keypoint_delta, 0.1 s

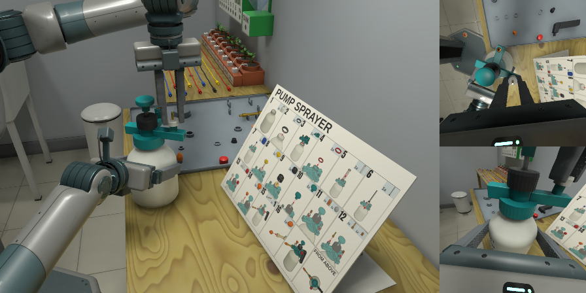R -167 500 755, 28 42 86, 95 0 -31, 117. L -106 362 735, 0 100 0, 96 0 27, 25. Base. Camera 593, 0 51 86, 100 0 0

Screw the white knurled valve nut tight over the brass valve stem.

R500500500509499497490500503 L500499500494500495504500506 B500500500
